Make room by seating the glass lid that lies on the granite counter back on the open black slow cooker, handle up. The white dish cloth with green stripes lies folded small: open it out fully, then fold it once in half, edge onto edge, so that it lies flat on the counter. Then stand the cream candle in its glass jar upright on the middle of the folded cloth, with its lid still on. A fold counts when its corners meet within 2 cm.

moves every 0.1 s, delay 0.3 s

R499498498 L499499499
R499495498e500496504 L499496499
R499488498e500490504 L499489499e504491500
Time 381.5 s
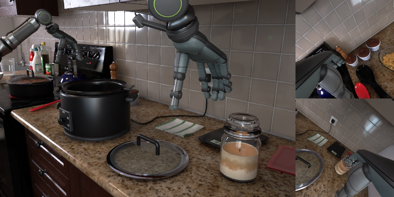C515 R528537398500600500573500568114t518487647i525624648m505625649r485625645l467623622e487413336 L392537607500600500427500432114t518513647i525376648m505376649r485375645l467377622e308527557

R499479498e500481502 L499480499e504482500
R498470498e499475499 L499471499e504475501
R498465497e498472496 L499466499e504471502
R498466497e498471498 L499467499e504471501
R499470497e500471503 L499471499e504473500
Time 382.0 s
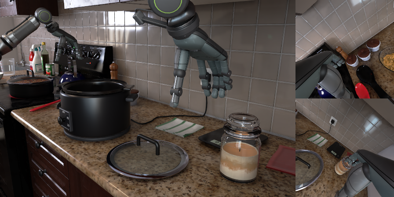C515 R528534399500600500573500568114t518487647i525624648m505625649r485625645l467623622e487411336 L392534607500600500427500432114t518513647i525376648m505376649r485375645l467377622e308525557

R499478498e503473511 L499479499e503479498
Re503482511
hold
R499497498
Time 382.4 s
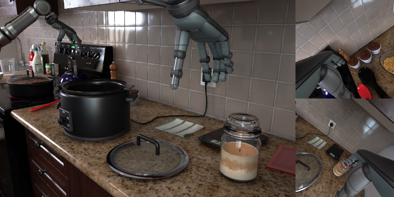C515 R528524398500600500573500568114t518487647i525624648m505625649r485625645l467623622e487402334 L392524607500600500427500432114t518513647i525376648m505376649r485375645l467377622e308515557

hold
hold
hold
hold
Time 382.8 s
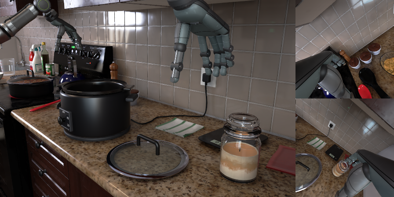C515 R528521398500600500573500568114t518487647i525624648m505625649r485625645l467623622e487398336 L392522607500600500427500432114t518513647i525376648m505376649r485375645l467377622e308512557

hold
hold
hold
R500497497501500499500
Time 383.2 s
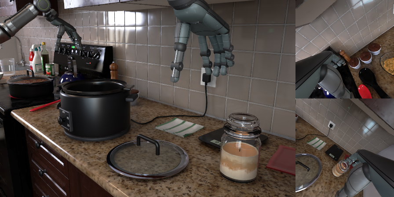C515 R528521398500600500573500568114t518487647i525624648m505625649r485625645l467623622e487398336 L392521607500600500427500432114t518513647i525376648m505376649r485375645l467377622e308512557

R500496497502500499500
R501496496
R501496496503500499500
R502495496503500499500
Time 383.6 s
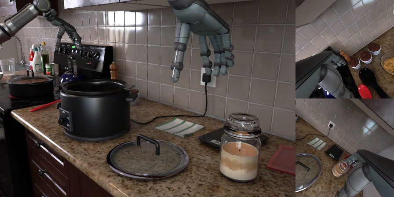C515 R528521398500600500573500568114t518487647i525624648m505625649r485625645l467623622e487398336 L392521607500600500427500432114t518513647i525376648m505376649r485375645l467377622e308512557

R502495496503500498500
R502494495503500498500
R502494495504500498500
R503494495505500497500
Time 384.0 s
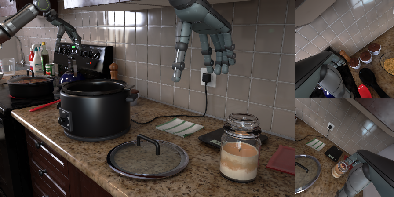C515 R529520398501600503573497568114t518487647i525624648m505625649r485625645l467623622e487400332 L392521607500600500427500432114t518513647i525376648m505376649r485375645l467377622e308512557

R504494495505500497500
R504494494505500497500
R504493495505500497500
R503493495506500497500
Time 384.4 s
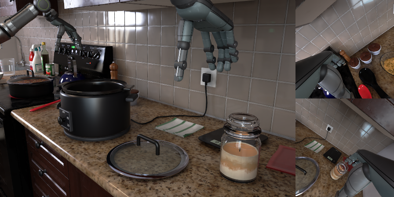C515 R530519398503600507573493568114t518487647i525624648m505625649r485625645l467623622e487402326 L392521607500600500427500432114t518513647i525376648m505376649r485375645l467377622e308512557

R503494495506500497500
R503494494507500496500
R504494494507500496500
R504494494507500496500
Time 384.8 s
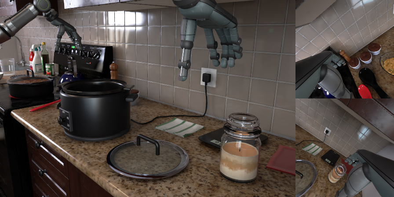C515 R532518397507599512573487567114t518487647i525624648m505625649r485625645l467623622e486407318 L392521607500600500427500432114t518513647i525376648m505376649r485375645l467377622e308512557

R503494495507500496500
R503495496508500496500e497527473
R503495496508500495500e496529473
R503495496508500495500e496532473
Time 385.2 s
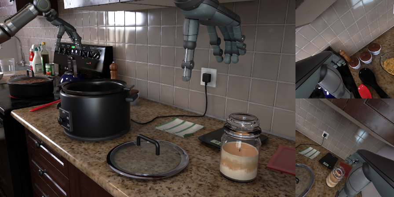C515 R534517396511597520572479566114t518487647i525624648m505625649r485625645l467623622e485415307 L392521607500600500427500432114t518513647i525376648m505376649r485375645l467377622e308512557

R503496497508501495500e495536473
R502497497508501495500e495540473
R502497498509501495500
R501497499509501495500
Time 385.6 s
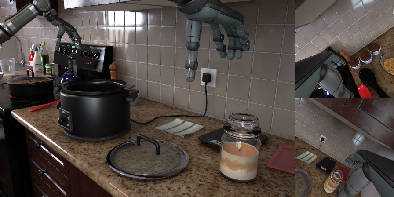C515 R536516396515595528571470564114t518487647i525624648m505625649r485625645l467623622e484424298 L392521607500600500427500432114t518513647i525376648m505376649r485375645l467377622e308512557

R501498500509501495500
R500498502509501495500
R500499503509501495500
R500499504509501495500
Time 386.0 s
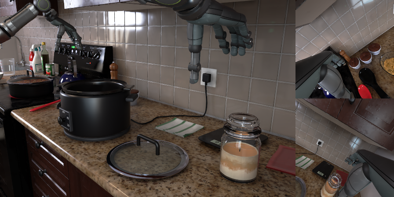C515 R538515397521591536569460560114t518487647i525624648m505625649r485625645l467623622e483437290 L392521607500600500427500432114t518513647i525376648m505376649r485375645l467377622e308512557

R500500504509501495500
R500501505509502496500
R500501506509502496500
R501503507508503496500
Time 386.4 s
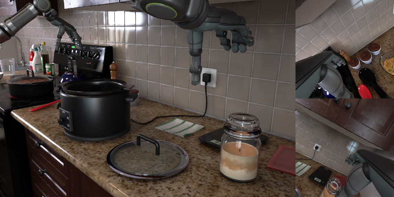C515 R539515399526586545568451555114t518487647i525624648m505625649r485625645l467623622e480453284 L392521607500600500427500432114t518513647i525376648m505376649r485375645l467377622e308512557

R501504507507504495500
R501506507506505496500
R502508506505506496500
R502510506504506497500
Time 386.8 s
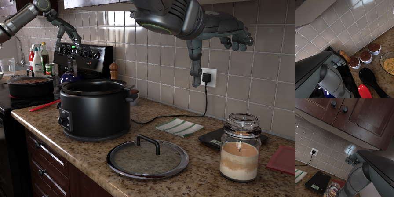C515 R539515401531580552566443548114t518487647i525624648m505625649r485625645l467623622e478470281 L392521607500600500427500432114t518513647i525376648m505376649r485375645l467377622e308512557

R502513506502507497500
R502516505501508498500
R501519505499508500500
R500522505498508501500
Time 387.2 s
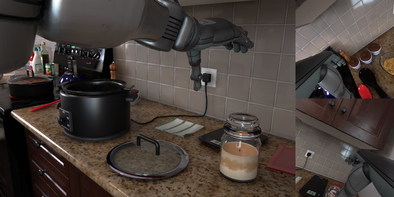C515 R541518404537575555566437541114t518487647i525624648m505625649r485625645l467623622e475490282 L392521607500600500427500432114t518513647i525376648m505376649r485375645l467377622e308512557

R498524506496507502500
R495526507495507503500
R493526508495506504500
R490527510494505505500
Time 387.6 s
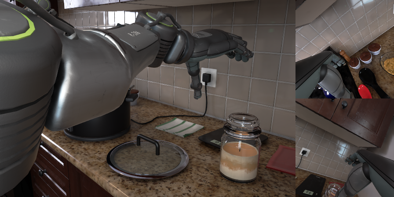C515 R542524406543575551569437535114t518487647i525624648m505625649r485625645l467623622e472508288 L392521607500600500427500432114t518513647i525376648m505376649r485375645l467377622e308512557

R488527512493504505500
R486527514493502506500
R484527515493501506500
R482526516493500507500
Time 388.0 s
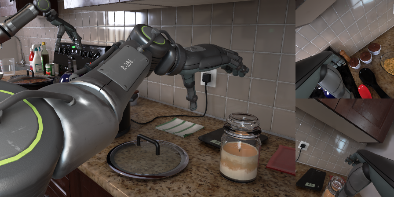C515 R541533408543579544574441533114t518487647i525624648m505625649r485625645l467623622e468524296 L392521607500600500427500432114t518513647i525376648m505376649r485375645l467377622e308512557

R481524517493499507500
R479523519493498507500
R478521520494497508500
R476520520494496507500
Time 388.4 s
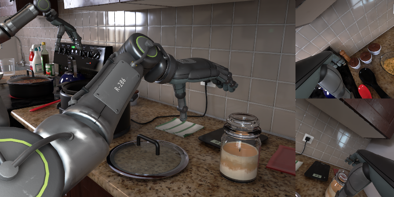C515 R536542413539585536578449536114t518487647i525624648m505625649r485625645l467623622e464538307 L392521607500600500427500432114t518513647i525376648m505376649r485375645l467377622e308512557

R476518520494495507500
R475516521494495507500
R475514520494494507500
R475513520495494506500
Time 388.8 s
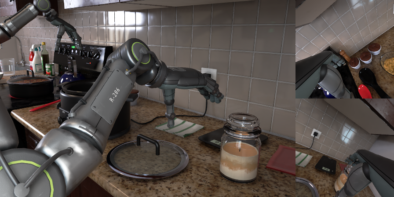C515 R529550419531590531581458541114t518487647i525624648m505625649r485625645l467623622e459548319 L392521607500600500427500432114t518513647i525376648m505376649r485375645l467377622e308512557

R476511520495493506500
R476510519496493506500
R477508518496493505500
R478507517497493505500
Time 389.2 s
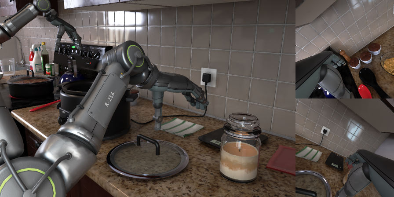C515 R520556425523594526581467549114t518487647i525624648m505625649r485625645l467623622e455556330 L392521607500600500427500432114t518513647i525376648m505376649r485375645l467377622e308512557

R479506516497494504500
R480505514497494504500
R481504513497494504500
R483502512498494503500
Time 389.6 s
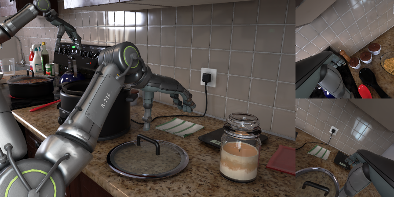C515 R513559432515596523579474556114t518487647i525624648m505625649r485625645l467623622e451560339 L392521607500600500427500432114t518513647i525376648m505376649r485375645l467377622e308512557

R485502510498495503500
R487502508499495502500
R489501507499496502500
R491501505499497502500
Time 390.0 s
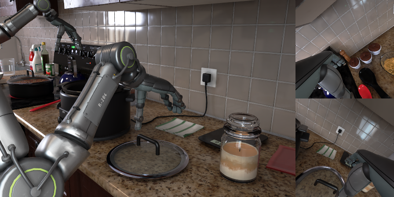C515 R506561436510597521576479562114t518487647i525624648m505625649r485625645l467623622e448563347 L392521607500600500427500432114t518513647i525376648m505376649r485375645l467377622e308512557

R493500504499498502500
R495500502500498501500
hold
R498500500
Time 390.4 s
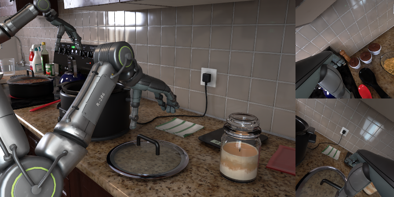C515 R502561439507598520573482566114t518487647i525624648m505625649r485625645l467623622e446564351 L392521607500600500427500432114t518513647i525376648m505376649r485375645l467377622e308512557

hold
hold
hold
hold
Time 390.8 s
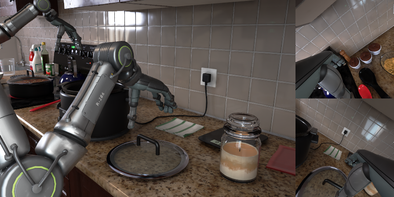C515 R501561440506598520572482567114t518487647i525624648m505625649r485625645l467623622e446565352 L392521607500600500427500432114t518513647i525376648m505376649r485375645l467377622e308512557

R500499498
R500499497
hold
R500499497
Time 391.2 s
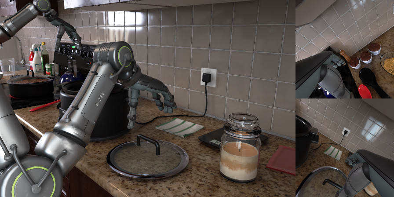C515 R501562440506598520572482567114t518487647i525624648m505625649r485625645l467623622e446565352 L392521607500600500427500432114t518513647i525376648m505376649r485375645l467377622e308512557

hold
hold
R500505498t500501500i500499500m500499500r500499500l500499500
R499511498t500504501i500496501m500495500r500496500l500497502
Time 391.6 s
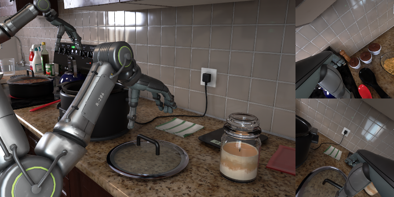C515 R501561440506598520572482567114t518487647i525624648m505625649r485625645l467623622e446565352 L392521607500600500427500432114t518513647i525376648m505376649r485375645l467377622e308512557

R499516498t500505501i500494501r500495500
R499517499t500507501i500494500m500495500r500495500
R500518499500500500500t500506500i500495500m500495500r500495500
R500518499t500504500i500496500m500495500r500495500l500498501
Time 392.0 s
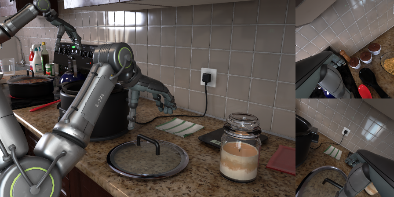C515 R501563440506598520572482567114t518489647i525622649m505623649r485624645l467622623e445565352 L392521607500600500427500432114t518513647i525376648m505376649r485375645l467377622e308512557

R500519498t500504500i500495500m500495500r500495500
R500518498t500505500m500495500r500495500
R500518498i500496500m500495500r500495500l500499501
R500518498t500504500i500495500m500495500r500495500
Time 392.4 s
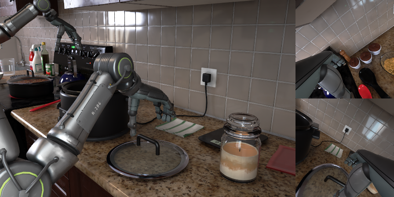C515 R501569440506598519572483567101t518497648i525615649m505616649r485617645l467620624e440566351 L392521607500600500427500432114t518513647i525376648m505376649r485375645l467377622e308512557

R500518498t500504500m500495500r500495500l500498501
R499518498t500504500i500496500m500495500r500495500l500496502
R499518499500500500500t500504500i500495500m500495500r500495500l500495502
R500517499t500504500m500495500r500495500
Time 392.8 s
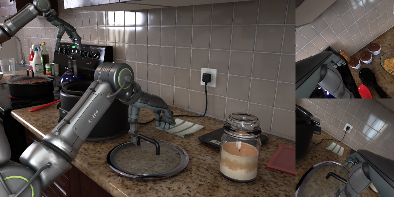C515 R501575440505598519572483567090t518502648i525609649m505610649r485610645l467617626e436568350 L392521607500600500427500432114t518513647i525376648m505376649r485375645l467377622e308512557

R500512499t500504500i500495500m500495500r500495500l500497501
Rt500504500i500495500m500495500r500495500l500497501
Rt500504500i500495500m500495500r500495500l500494502
Rt500504500i500495500m500495500r500495500l501491501
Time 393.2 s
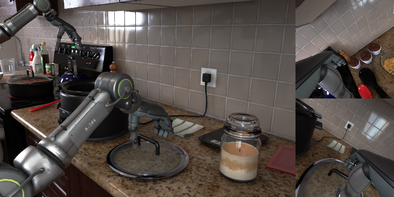C515 R501581440505598519572483567079t518507648i525603649m505604649r485604645l467611628e432568350 L392521607500600500427500432114t518513647i525376648m505376649r485375645l467377622e308512557

Rt500504500i500495500m500495500r500495500
Rt500504500i500495500m500495500r500495500l500495500
Rt500504500i500495500m500495500r500495500l500495500
Rt500504500i500495500m500495500r500495500l500494500
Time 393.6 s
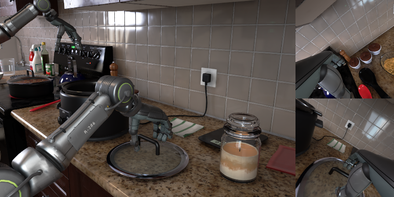C515 R501582440505598519572483567068t518511648i525597649m505597649r485598645l467604630e431569350 L392521607500600500427500432114t518513647i525376648m505376649r485375645l467377622e308512557

Rt500504500i500495500m500495500r500495500l500495500
Rt500504500i500495500m500495500r500495500l500495500
Rt500505500i500495500m500495500r500495500l500494500
Rt500505500i500495500m500495500r500495500l500495500
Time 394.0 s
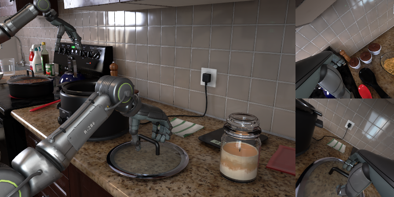C515 R501582440505598519572483567057t518516648i525590649m505591649r485591645l468596630e431569350 L392521607500600500427500432114t518513647i525376648m505376649r485375645l467377622e308512557

Rt500505500i500495500m500495500r500495500l500495500
Rt500505500i500495500m500495500r500495500l500495500
Rt500505500i500494500m500495500r500495500l500495500
Rt500505500i500494500m500495500r500495500l500495500
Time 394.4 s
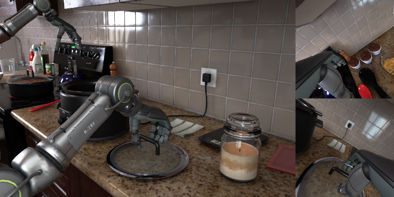C515 R501582440505598519572483567045t518522648i525584649m505585649r485585645l467589630e431569350 L392521607500600500427500432114t518513647i525376648m505376649r485375645l467377622e308512557

Rt500505500i500494500m500495500r500495500l500495500
Rt500505500i500494500m500495500r500495500l500495500
Rt500505500i500494500m500495500r500495500l500495500
Rt499506500i500494500m500495500r500495500l500495500
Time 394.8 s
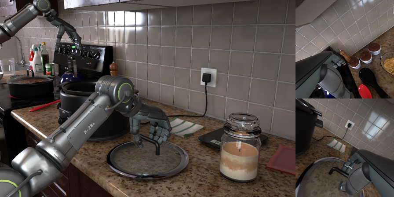C515 R501582440505598519572483567033t518527648i525577649m505578649r485579645l467583630e431569350 L392521607500600500427500432114t518513647i525376648m505376649r485375645l467377622e308512557

Rt499506500i500494500m500495500r500495500l500495500
Rt500506500i500494500m500495500r500495500l500495500
Rt500506500i500494500m500495500r500495500l500495500
Rt500506500i500499499m500495500r500495500l500495500
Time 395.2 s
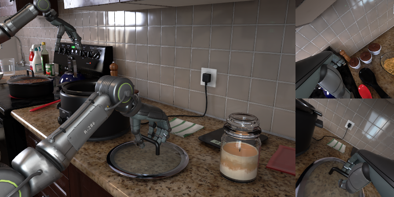C515 R501582440505598519572483567020t518534648i525570650m505572649r485572645l467577630e431569350 L392521607500600500427500432114t518513647i525376648m505376649r485375645l467377622e308512557

Rt500506500m500495500r500495500l500495500
Rt500506500m500495500r500495500l500495500
Rt500506500r500499500l500495500
R500494498t501512496i500494498m500498498r500497499l501494500
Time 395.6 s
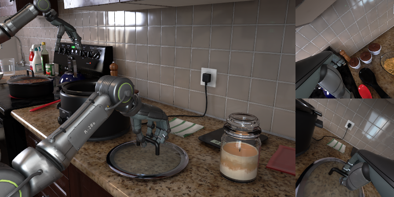C515 R501582440505598519572483567007t518541648i525565650m505566649r485566645l467570630e431569350 L392521607500600500427500432114t518513647i525376648m505376649r485375645l467377622e308512557

R500484499t503523490i499487495m500495496r500495498
R500468500500499500500t504532485i499482493m500492495r501493497
R498450501500498500500t503530486l500499500
R496436502500495500500i499481492l501498499
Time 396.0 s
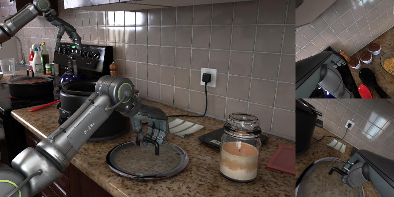C515 R501582440505598519572483567001t518545649i525566649m505562650r485564646l467564630e431569350 L392521607500600500427500432114t518513647i525376648m505376649r485375645l467377622e308512557

R495430504500493500500t502524488i498480491l501497499
R493428507500489500500t501523489i498481492m501496498
R490429510500486500500l502498499
R487432514500482500500t503525488i498482492r500501500l502499500
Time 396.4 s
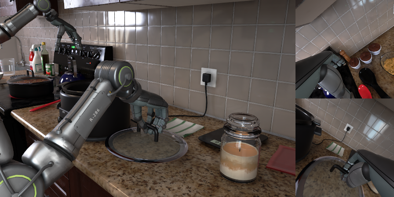C515 R500570440505598519571483569000t519553646i526564649m505558646r486559644l467562630e439567351 L392521607500600500427500432114t518513647i525376648m505376649r485375645l467377622e308512557

R483436518501479500500i496483493
R480443523501477501500l501499500
R477452528501476501500r500499500
R473463534500475501500i500481492
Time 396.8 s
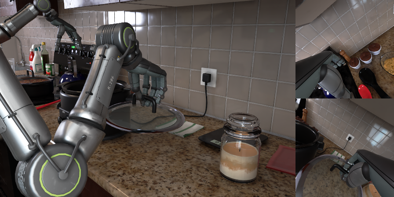C515 R497549444503598520561483578000t519553646i526563649m506557646r486559643l467560630e459559355 L392521607500600500427500432114t518513647i525376648m505376649r485375645l467377622e308512557

R469474541500475501500m500496498l503499499
R464484547500476501500
R461492551500476501500
R459497553500476501500t503525488r500499500l502501500
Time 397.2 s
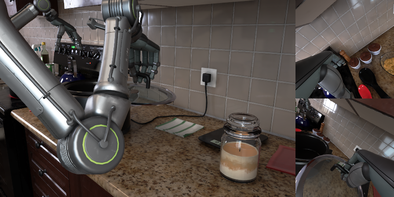C515 R491533452497598520539483590000t518553646i523564649m506557646r486559643l467560630e474551365 L392521607500600500427500432114t518513647i525376648m505376649r485375645l467377622e308512557

R458499554500476501500
R457498552501477501500
R458496550501477500500r500498499
R458494548501476500500
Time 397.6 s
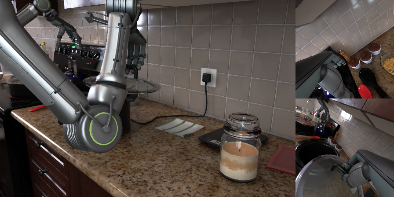C515 R479530468491598518513484598000t518553646i523564649m505557646r486559643l467560629e468551389 L392521607500600500427500432114t518513647i525376648m505376649r485375645l467377622e308512557

R460493547501476500500
R461493544501476500500r500499500l501500500
R462494542501477500500
R467496536501480499500t503525488
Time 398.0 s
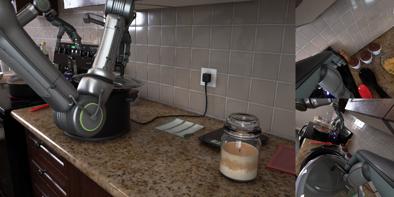C515 R465530485486598515487484598000t518553646i523564649m505557646r486558643l467561630e455550411 L392521607500600500427500432114t518513647i525376648m505376649r485375645l467377622e308512557

R473500528501484499500
R482502518501489500500r500498499
hold
hold
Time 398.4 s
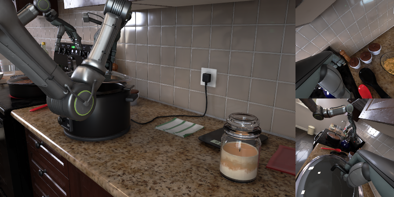C515 R452529500483598511462484591000t518553646i523564649m505557646r485558644l467561630e446544426 L392522607500600500427500432114t518513647i525376648m505376649r485375645l467377622e308512557

Rt502525488
hold
hold
R499501499501497498500
